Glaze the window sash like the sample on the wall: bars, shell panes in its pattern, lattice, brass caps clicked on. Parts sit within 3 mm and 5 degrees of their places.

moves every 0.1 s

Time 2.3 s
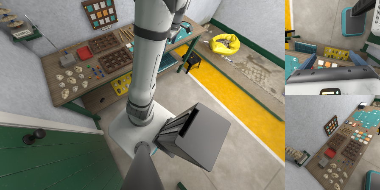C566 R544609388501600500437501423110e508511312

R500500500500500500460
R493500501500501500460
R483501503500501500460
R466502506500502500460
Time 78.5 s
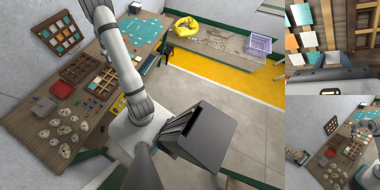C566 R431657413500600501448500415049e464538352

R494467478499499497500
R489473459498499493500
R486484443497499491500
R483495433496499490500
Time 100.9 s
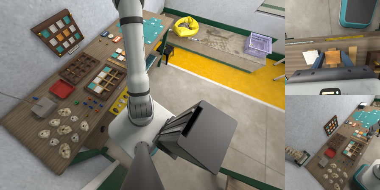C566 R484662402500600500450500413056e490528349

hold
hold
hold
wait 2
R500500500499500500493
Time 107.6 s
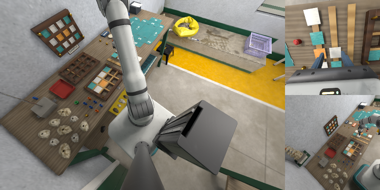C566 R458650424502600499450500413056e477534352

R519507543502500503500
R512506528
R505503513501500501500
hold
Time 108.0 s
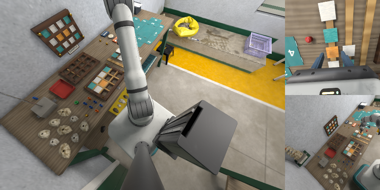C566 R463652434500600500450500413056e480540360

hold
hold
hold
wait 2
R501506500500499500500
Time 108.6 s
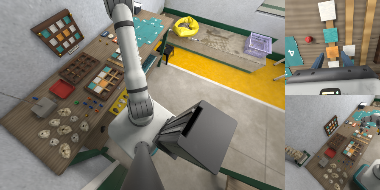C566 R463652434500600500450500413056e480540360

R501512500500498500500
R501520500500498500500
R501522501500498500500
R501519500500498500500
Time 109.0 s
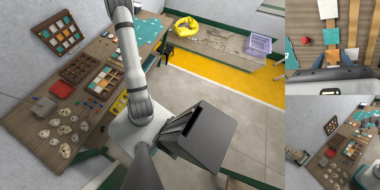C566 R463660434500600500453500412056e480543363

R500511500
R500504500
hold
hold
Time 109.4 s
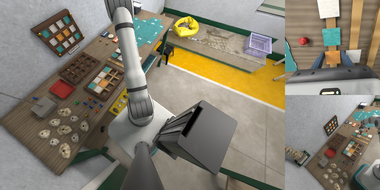C566 R463662434500600500454500411056e480545364

R500500500500500500488
hold
hold
hold
hold
R500500500500500500493
R500500500500500500504
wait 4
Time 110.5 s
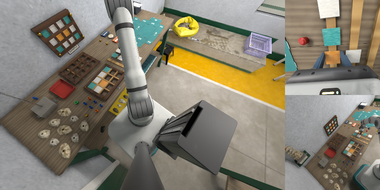C566 R463662434500600500454500411049e479545364

R500491500
R500482498
R497471493
R493468484500500499500
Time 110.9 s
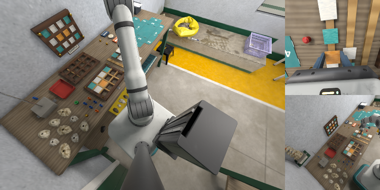C566 R462654433500600501454500411049e480541361

R486473468499501497500
R480482452498501495500
R477489442498501494500
R476491440498500494500
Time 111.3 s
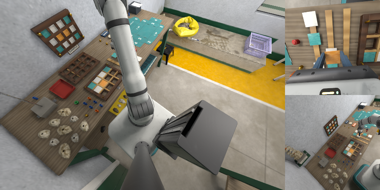C566 R454647414507600499453502412049e476531349

R476494439498501495500
R475497439497501495500
R475502439497501495500
R475505439497500494500
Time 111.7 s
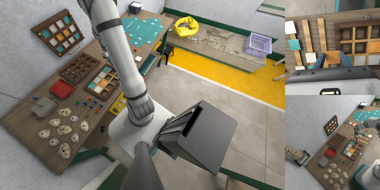C566 R444647390514599496452503412049e471524336

R475507439498500494500
R476508442498501495500
R480511451498501496500
R485515463498501497500
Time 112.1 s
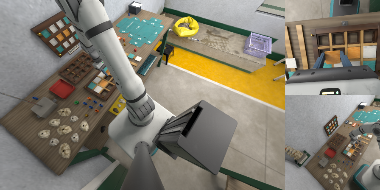C566 R435650368521598494452505413049e464522328

R492516480
R497513492
R500507499
hold
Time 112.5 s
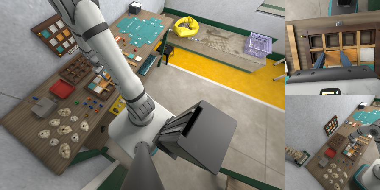C566 R434655365521597493451504413049e460524328

hold
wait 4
R500501500
R500503500
R499505500500500499500
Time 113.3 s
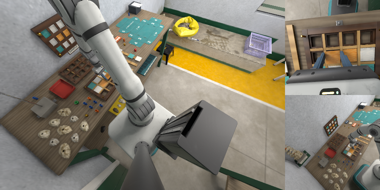C566 R434656365521597493451504413049e459524328

R499506500
R498506500
R498504500
R498502499
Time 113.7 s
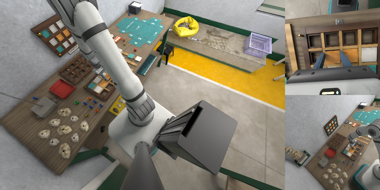C566 R433658365522597493451505413049e458526330

R498501499500500500510
R499501500500500500507
hold
hold
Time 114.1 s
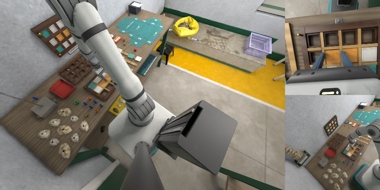C566 R433658365522597493451505413058e457526330

hold
hold
hold
hold
R501492501
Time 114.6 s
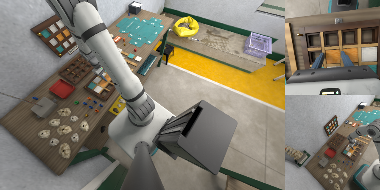C566 R433658365522597493451505413056e457526330

R502484506500500501500
R508479521500500503500
R515480538501500505500
R521485554502500506500
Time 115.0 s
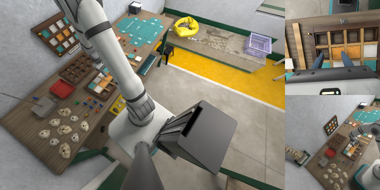C566 R436651373519598493451503413056e463523330

R525490563503500507500
R526497567503501507500
R526502567503501508500
R526505566503500508500
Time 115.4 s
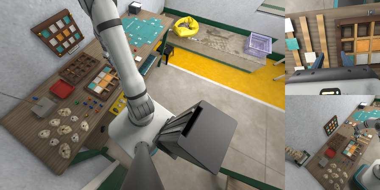C566 R446649398509600497450501413056e471526340

R525507563503500507500
R519508549503500505500
R512507532502500504500
R505503515502500502500
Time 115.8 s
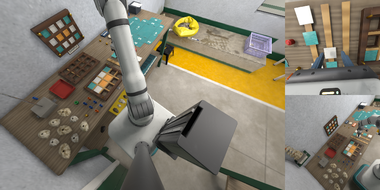C566 R454652418501600499450500413056e476533351

R502501506
hold
hold
hold
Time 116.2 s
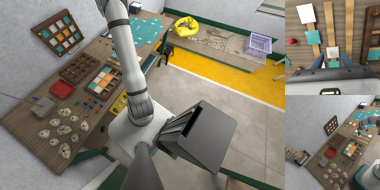C566 R454652419500600501450501413056e476533352

hold
hold
R500506500
R500512500
R500520500
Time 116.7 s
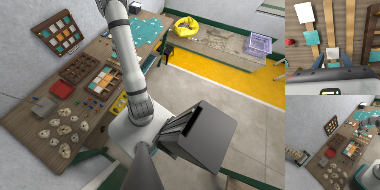C566 R454655419500600501450501413056e476534353

R500522500500499500500
R501518500
R501511500
R500504500
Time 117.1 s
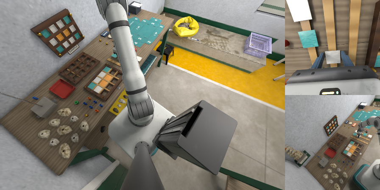C566 R455662420500600501451501413056e475538356

hold
hold
R500500500500500500488
hold
hold
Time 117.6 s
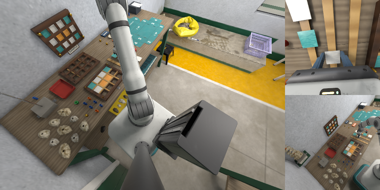C566 R454662420500600501451501413050e475538356

hold
hold
R500500500500500500493
R500500500500500500504
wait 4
R500491500
R500481498
R497470490499500499500
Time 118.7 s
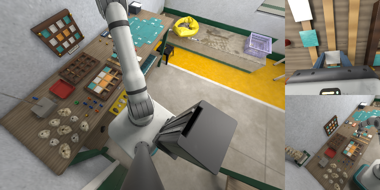C566 R454659419500600501451501413049e475536355

R493467477499500497500
R487473458498500493500
R483484442497500491500
R479495433496500490500
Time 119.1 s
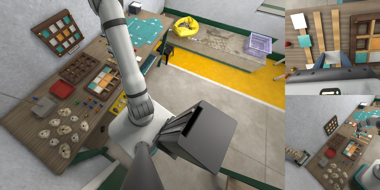C566 R450648405508600499451503413049e473527343

R479502432496500490500
R482509441496500491500
R487514454497500493500
R493516473498500496500
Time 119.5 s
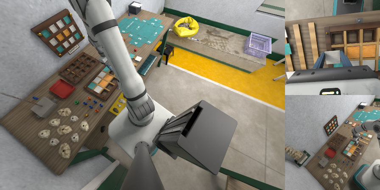C566 R442651382520598494451505413049e466524334

R497514488
R499508497499500500500
hold
hold
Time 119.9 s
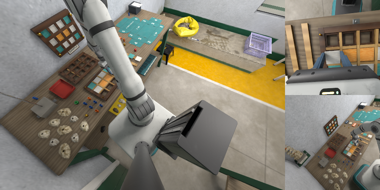C566 R441655378521597493451504413049e464526335

hold
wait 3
R500502500
R500503500500500499500
R499505500
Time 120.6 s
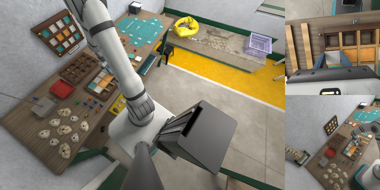C566 R442656378522597493451504413049e463526335

R498506500
R498505500
R498504500
R498502500
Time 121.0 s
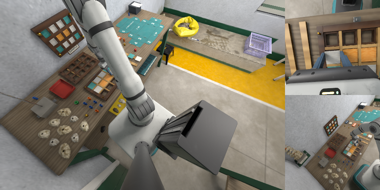C566 R441658378522597493451505413049e462527336

R498502500500500500510
R499501500500500500507
hold
hold
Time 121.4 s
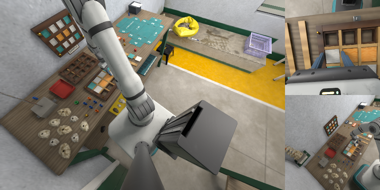C566 R440658378522597493451505413056e461528337

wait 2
R500492501
R500485504
R500480517501500502500
R500481532501500504500
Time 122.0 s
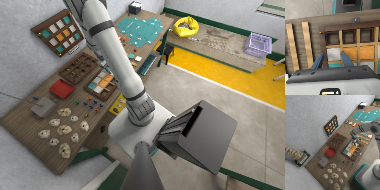C566 R440653381521597493451505413056e463526336

R499485548502500506500
R498491557503500507500
R498497562503501508500
R499501563503501509500
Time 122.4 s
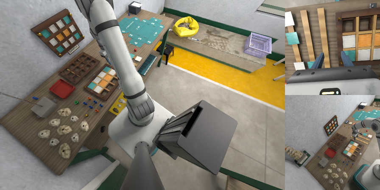C566 R440649402512599496451503413056e467530343

R499505562503500508500
R498507558503500508500
R498507545503500506500
R499505530502500504500
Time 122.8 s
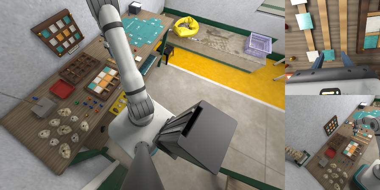C566 R439651424502600499450500413056e469539355

R500502514
hold
hold
hold
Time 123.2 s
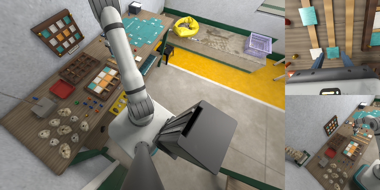C566 R440652428500600500450500413056e469541357

hold
hold
hold
R500506500
R500513500
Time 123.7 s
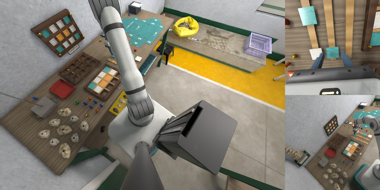C566 R439653428500600500450501413056e469541357

R500521500
R500523500
R500519500
R500511500
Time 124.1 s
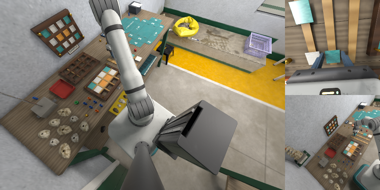C566 R439661428500600500450500413056e467545360

R500504500
hold
hold
R500500500500500501488
hold
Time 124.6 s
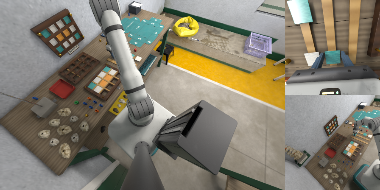C566 R439662428500600500450500413056e467546361

hold
hold
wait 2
R500499500500499500493
R500499500500499500504
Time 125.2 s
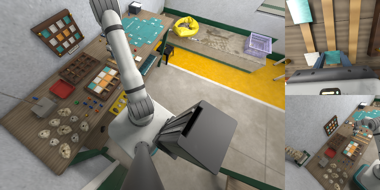C566 R439662428500600500451500413049e467546361

hold
hold
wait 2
R500491500
R500481498500501500500
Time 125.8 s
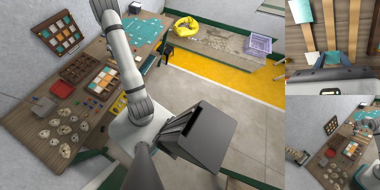C566 R439660428500600500451500413049e468545360

R500471489500505499500
R499468477500510498500
R496473458499519497500
R494482441497527496500
